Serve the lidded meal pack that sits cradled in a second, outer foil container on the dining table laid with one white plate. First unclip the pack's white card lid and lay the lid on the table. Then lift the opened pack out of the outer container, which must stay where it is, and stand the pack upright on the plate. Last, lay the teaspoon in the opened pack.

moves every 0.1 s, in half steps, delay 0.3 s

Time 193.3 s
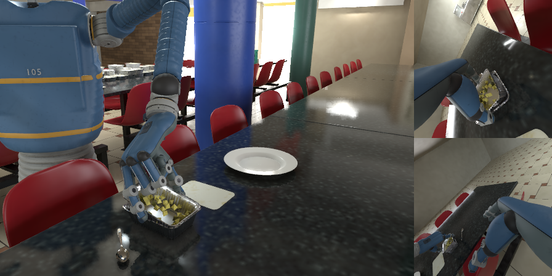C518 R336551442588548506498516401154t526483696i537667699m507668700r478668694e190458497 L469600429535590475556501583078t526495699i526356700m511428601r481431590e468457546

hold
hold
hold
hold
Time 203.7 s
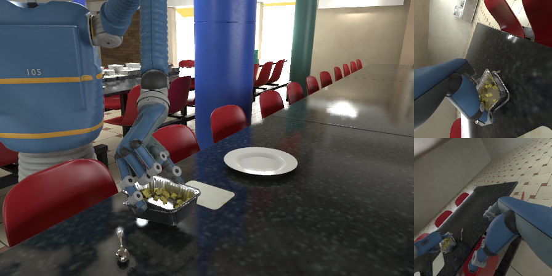C518 R336551442588548506498516401154t526483696i537667699m507668700r478668694e190458497 L468593430547582468556501583078t527495699i526356701m511428601r481431590e450444536

hold
hold
hold
hold
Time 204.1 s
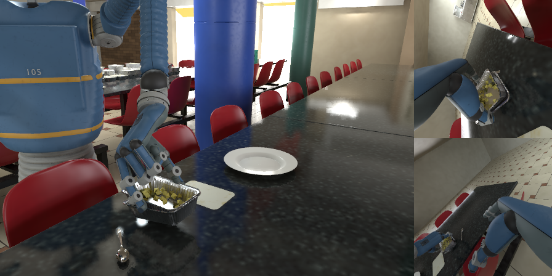C518 R336551442588548506498516401154t526483696i537667699m507668700r478668694e190458497 L468593430547582468556501583078t527495699i526356701m511428601r481431590e450444536

hold
hold
hold
hold
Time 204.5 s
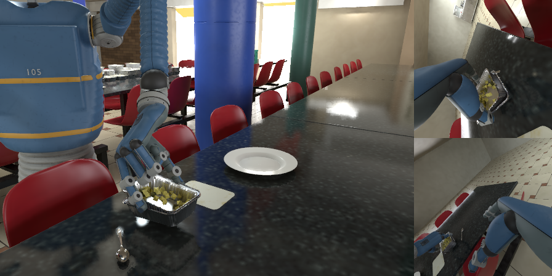C518 R336551442588548506498516401154t526483696i537667699m507668700r478668694e190458497 L468593430547582468556501583077t527495699i526356701m511428601r481431590e450444536

hold
hold
Lt499493500i501508500
hold
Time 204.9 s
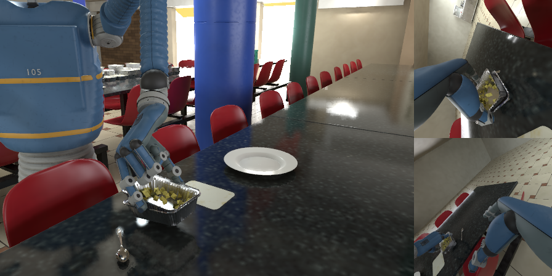C518 R336551442588548506498516401154t526483696i537667699m507668700r478668694e190458497 L468593430547582468556501583078t527495699i526356701m511428601r481431590e450444536

hold
Lt499490500i500509500
hold
hold
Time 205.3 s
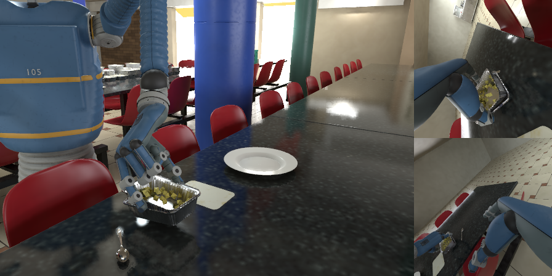C518 R336551442588548506498516401154t526483696i537667699m507668700r478668694e190458497 L468593430547582468556501583077t526496699i527357700m511428601r481431590e450444536

hold
hold
hold
hold
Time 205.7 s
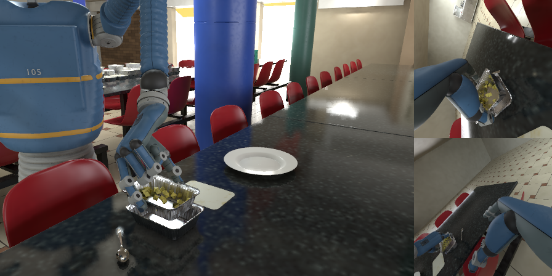C518 R336551442588548506498516401154t526483696i537667699m507668700r478668694e190458497 L468593430547582468556501583076t526495698i527357700m511428601r481431590e450444536

L498506502498500498500
L498518502498500496500t500490501i500509501
L496524504
L496520502498500496500
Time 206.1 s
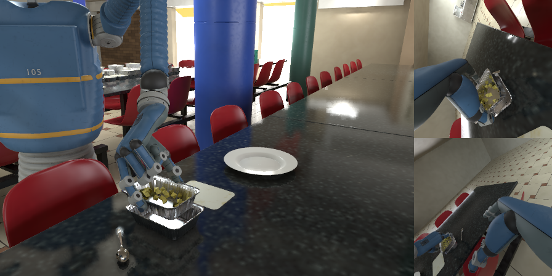C518 R336551442588548506498516401154t526483696i537667699m507668700r478668694e190458497 L468593430547582468556501583076t526495698i527357700m511428601r481431590e450444536

L496514502498500496500
L496510504495500494500
L496508502
L496508502497500494500
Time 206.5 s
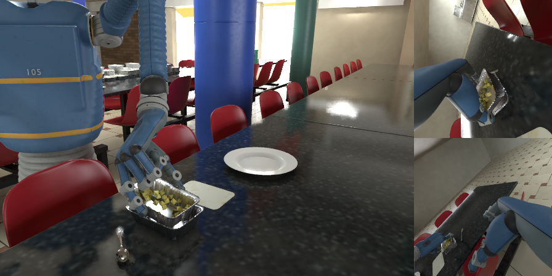C518 R336551442588548506498516401154t526483696i537667699m507668700r478668694e190458497 L468596430548581467556501583076t526495698i527357700m511428601r481431590e448446534

L498508502497500494500
L498508502
hold
L500502502500500498500
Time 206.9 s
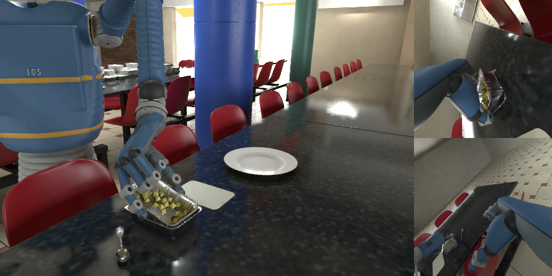C518 R336551442588548506498516401154t526483696i537667699m507668700r478668694e190458497 L468599430550580465556501583076t526494698i527357700m511428601r481431590e446448531

Lt502490500i501509500
hold
hold
hold
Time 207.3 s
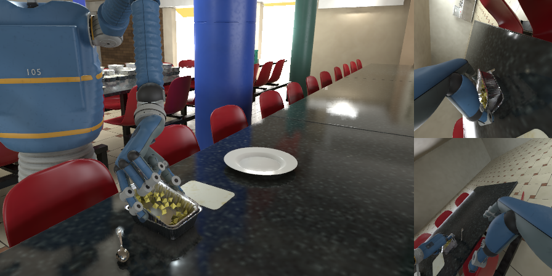C518 R336551442588548506498516401154t526483696i537667699m507668700r478668694e190458497 L468600430552578465556501583074t526493699i526359700m511428601r481431590e444449529

hold
hold
hold
L498490504498500498500
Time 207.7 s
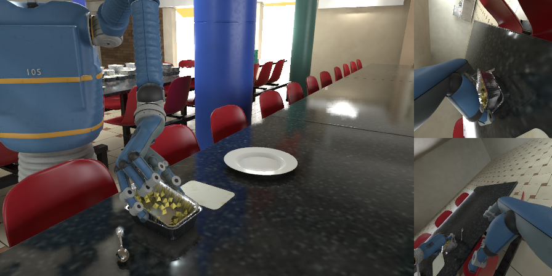C518 R336551442588547506498516401154t526483696i537667699m507668700r478668694e190458496 L468600430552578465556500583073t526493698i527360700m511428601r481431590e443449529

L496482504495500494500
L496476504493500491500
L494470503493500489500
L494470503493500487500
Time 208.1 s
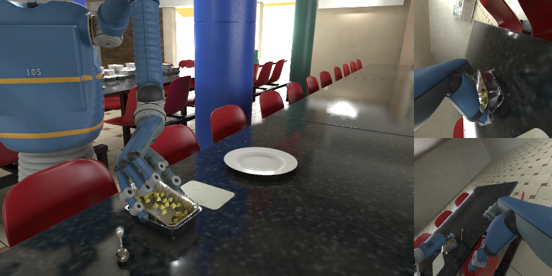C518 R336551442588548506498516401154t526483696i537667699m507668700r478668694e190458496 L468600430552578464556501583073t527493698i527359700m511428601r481431590e443449529

L496470502493498487500
L494472503493498487500
L498472502493498487500
L496478504495500490500
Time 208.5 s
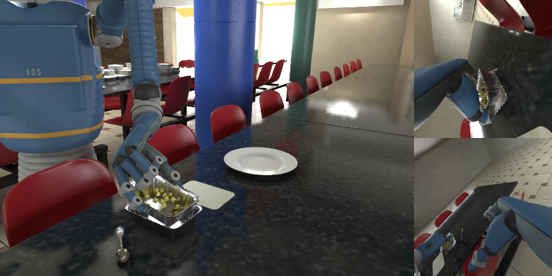C518 R336551442588548506498516401154t526483696i537667699m507668700r478668694e190458497 L468596430556573461556501583073t528492698i527360700m511428601r481431590e438446527

hold
hold
L500496502
hold
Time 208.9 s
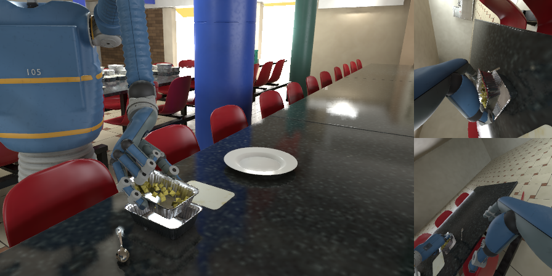C518 R336551442588547506498516401154t526483696i537667699m507668700r478668694e190458497 L468592430561568458556501583073t528492698i527360700m511428601r481431590e432444525

Lt499491500
hold
hold
L500496502
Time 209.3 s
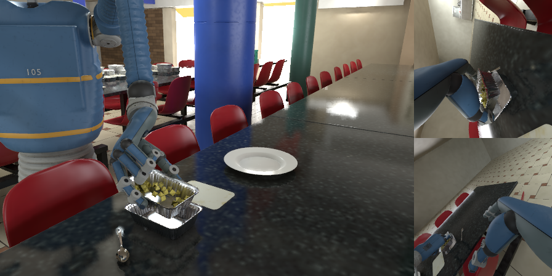C518 R336551442588547506498516401154t526483696i537667699m507668700r478668694e190458497 L468592430562567458556501583073t528492698i527360700m511428601r481431590e431444525

hold
hold
L500496504
Le497512492
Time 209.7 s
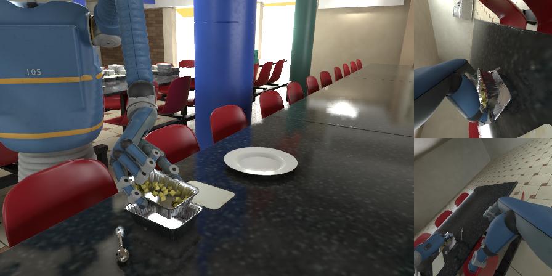C518 R336551442588547506498516401154t526483696i537667699m507668700r478668694e190458497 L468592430562567458556501583072t528492698i527359700m511428601r481431590e431444525

hold
hold
hold
hold
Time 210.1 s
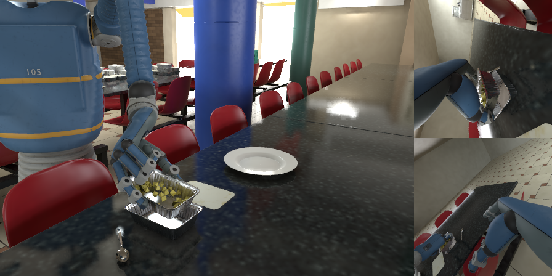C518 R336551442588547506498516401154t526483696i537667699m507668700r478668694e190458497 L468592430562567458556501583072t528492698i527360700m511428601r481431590e432444525

hold
hold
hold
hold
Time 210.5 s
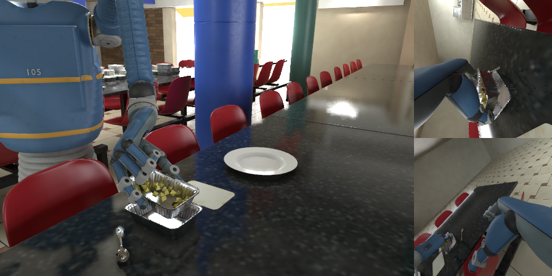C518 R336551442588547506498516401154t526483696i537667699m507668700r478668694e190458497 L468592430562567458556501583072t528492698i527360700m511428601r481431590e431444525

hold
L498472502
L500450504
L514436521500498500500
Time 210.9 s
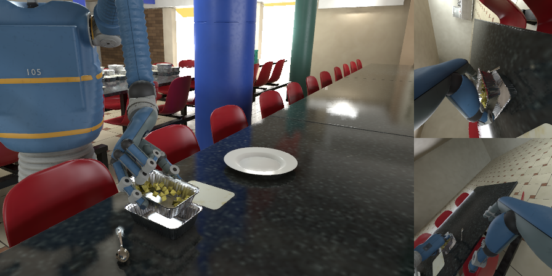C518 R336551442588547506498516401154t526483696i537667699m507668700r478668694e190458497 L468592430562567458556501583072t528492698i527360700m511428601r481431590e431444525

L532442541500496500500e515462531
L552462566500492500500e525474530
L565480581500488500500e533484529
L574494590500486500500e536494527
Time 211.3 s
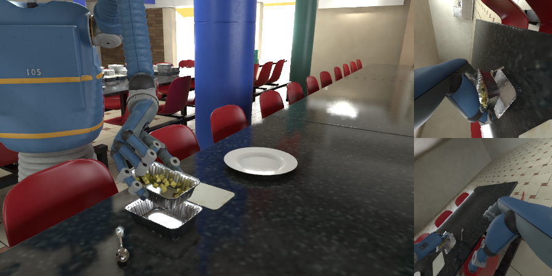C518 R336551442588547506498517401154t526483696i537667699m507668700r478668694e190458497 L469585431562567458555501583072t528492698i527359700m511428601r481431590e431439527

L578498594500486498500e540498527
L579500596500486498500e540502525
L579498596500486498500e540502527
L576498594500486498500
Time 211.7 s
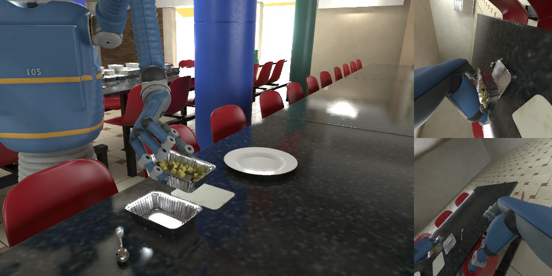C518 R336551442588547506498516401154t526483696i537667699m507668700r478668694e190458497 L480582445564567462550501586072t528492698i527360700m511428601r481431590e436434534

L577500596502486498500
L577500596502484498500
L577500596502484498500e537506529
L576500594502486498500e536508527
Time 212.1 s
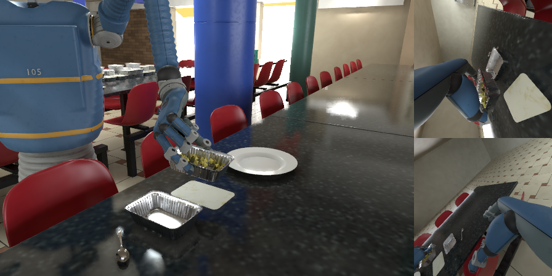C518 R336551442588547506498516401154t526483696i537667699m507668700r478668694e190458497 L494582460567566466544502590072t528492698i527360700m511428601r481431590e445433540

L576500594502486498500e534508527
L576498594502486498500e537508531
L578498594500484498500e537510533
L577498596500484498500e537510535
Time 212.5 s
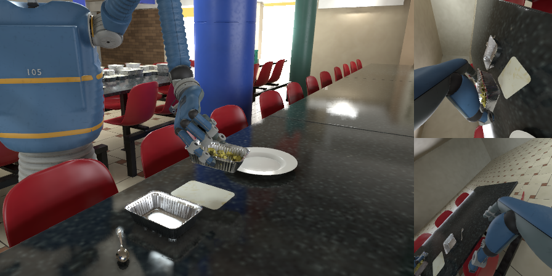C518 R336551442588548506498516401154t526483696i537667699m507668700r478668694e190458497 L508583476570566472537501593072t528492698i527360700m511428601r481431590e453432548

L577500596500486498500e537512535
L576498594502486498500
L576498594502486498500
L576498594502484498500
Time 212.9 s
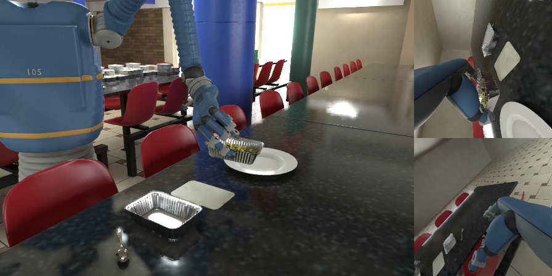C518 R336551442588547506498516401154t526483696i537667699m507668700r478668694e190458497 L521584492572566477529501596072t528492698i527360700m511428601r481431590e460433555

L574500594500484496500e533516531
L572506590500484496500e530522523
L565514583500486496500e532530517
L552528564502490498500e533540511
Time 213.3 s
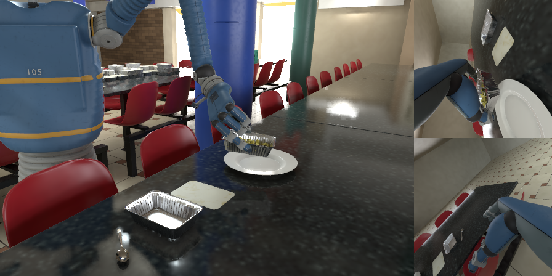C518 R336551442588547506498516401154t526483696i537667699m507668700r478668694e190458497 L535584508574565483522501598072t528492698i527360700m511428601r481431590e467434564

L534542547e534550503
L518550527e532556495
L505550514e525556486
L498532504
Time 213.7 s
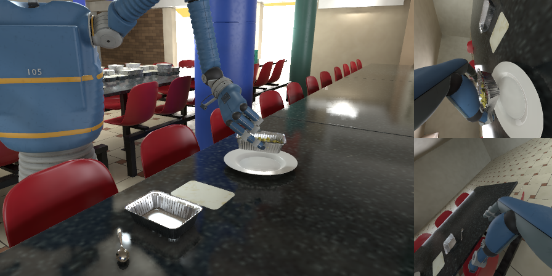C518 R336551442588548506498516401154t526483696i537667699m507668700r478668694e190458497 L546588521575565487516501599072t527492698i527360700m511428601r481431590e473437570

L494514501
hold
hold
L498494502
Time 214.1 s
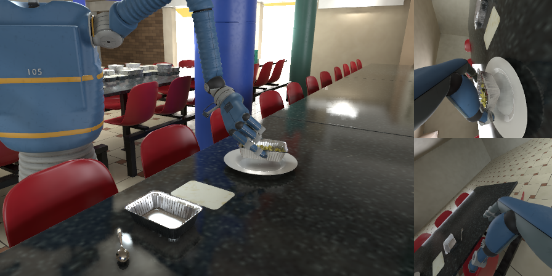C518 R336551442588548506498516401154t526483696i537667699m507668700r478668694e190458496 L548597523576564488515500599072t528492698i527360700m511428601r481431590e478445569

hold
hold
hold
hold
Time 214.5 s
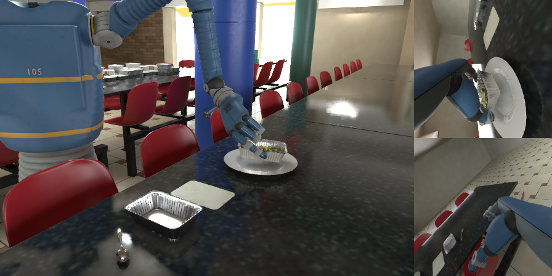C518 R336551442588548506498516401154t526483696i537667699m507668700r478668694e190458497 L548597523576564488515500599072t527492698i527360700m511428601r481431590e478446569

hold
hold
hold
hold
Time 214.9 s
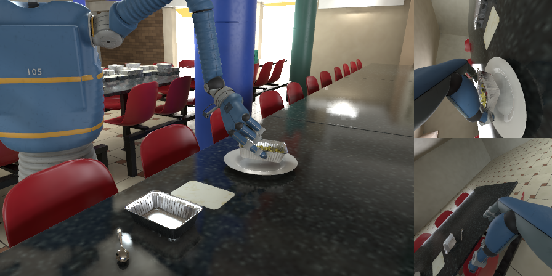C518 R336551442588548506498516401154t526483696i537667699m507668700r478668694e190458496 L548597523576564488515500599072t527492698i527360700m511428601r481431590e478446569

hold
Lt498492500i500508501
hold
hold
